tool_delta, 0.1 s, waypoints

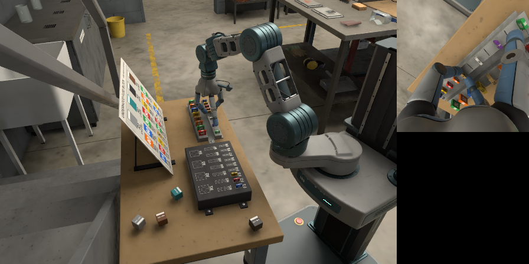R 13 706 1050, 0 100 0, -98 0 -20, 14, tips 0 -15 157, 115 0 146, 0 18 157, -115 0 146. Base. Camera 745, -3 62 79, 100 5 0

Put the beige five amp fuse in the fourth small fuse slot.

R518501465500501500487t500508496i491500506m500486493r509500506 B500500500
